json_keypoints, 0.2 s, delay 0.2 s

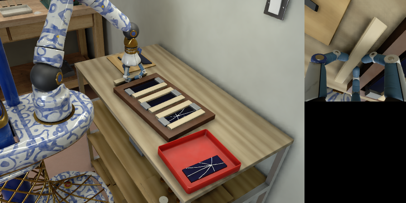R 474 82 854, -1 0 -100, 2 -100 0, 32, tips 0 -25 133, 18 14 132, -19 14 132. Base. Camera -147 -930 1592, 48 64 -59, 81 -58 3
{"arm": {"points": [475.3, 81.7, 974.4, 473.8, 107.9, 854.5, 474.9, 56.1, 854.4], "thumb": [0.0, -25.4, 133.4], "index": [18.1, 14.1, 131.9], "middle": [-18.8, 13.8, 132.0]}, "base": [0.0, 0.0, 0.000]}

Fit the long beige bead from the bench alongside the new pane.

{"arm": {"points": [475.4, 81.8, 1002.5, 474.1, 100.4, 882.6, 474.8, 63.8, 882.5], "thumb": [0.0, -16.4, 128.9], "index": [15.0, 6.0, 129.1], "middle": [-15.7, 6.6, 129.0]}}
